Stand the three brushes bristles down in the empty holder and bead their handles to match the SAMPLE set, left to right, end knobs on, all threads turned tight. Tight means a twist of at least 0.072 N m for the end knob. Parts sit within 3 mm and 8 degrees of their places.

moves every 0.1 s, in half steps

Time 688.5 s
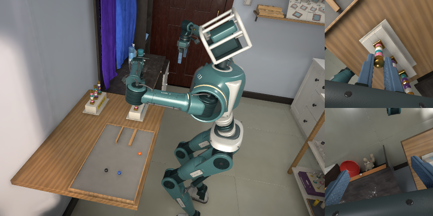C535 R546646608500600499466499406110e602621649 L478682539500600500458500591018e483629464

L500500500500604500500e500500500
L500500500500604500500
L500500500500604498500
L500500500500604498500
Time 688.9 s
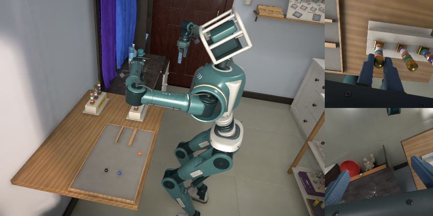C535 R546646608500600499466499406110e602621649 L478682539500600500534500594018e483630464

L500500500502604500500e500502498
L500500500502604500500
L500500500500604500500
L500500500500596500500
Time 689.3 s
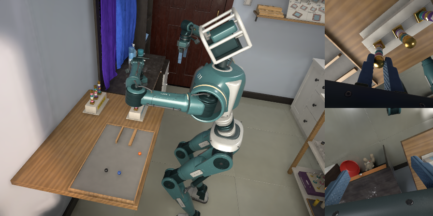C535 R546646608500600499466499406110e602621649 L478682539500600500590500543018e483631464

L500500500500560498500
L500500500500522498500
hold
hold
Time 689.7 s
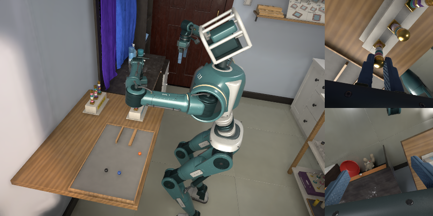C535 R546646608500600499466499406110e602621649 L478682539500600500597500526018e483632465

L502500500500500500510
L502498500500500500507
hold
L500500500
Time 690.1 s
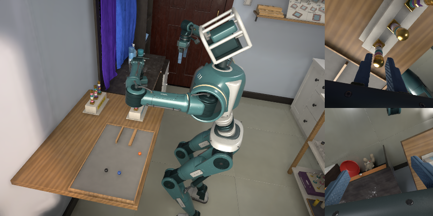C535 R546646608500600499466499406110e602621649 L478682539500600500597500526025e483632465

L500502500500492500500e500496500
L500500500500456500500e500494500
L500500500500418500500
L500502500500400500500e501492496
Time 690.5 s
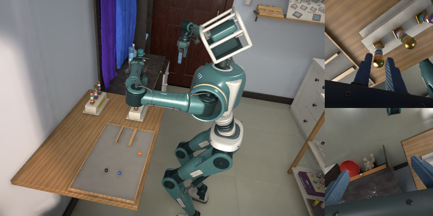C535 R546646608500600499466499406110e602620649 L478682539501600500578500563025e483631464

L498500500500396502500
L498498500498396502500
L500498500500396500500
L502502500500396500500
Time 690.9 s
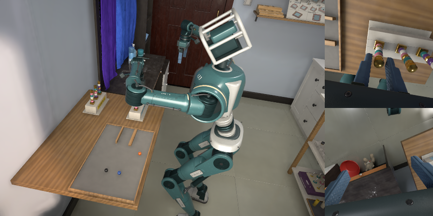C535 R546646608500600499466499406110e601621649 L478682539500600500511500599025e483630464

L500502500498396500500e500492502
L500500500498396500500
L500500500500396502500
L500502500500396500500
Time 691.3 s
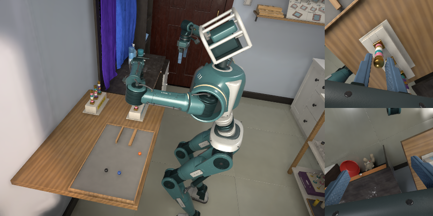C535 R546646608500600499466499406110e602621649 L478682539500600500438500578025e483629464

L500500500500396500500e500492502
L500500500498396500500
L500500500498396500500
L500500500500396500500e502490498
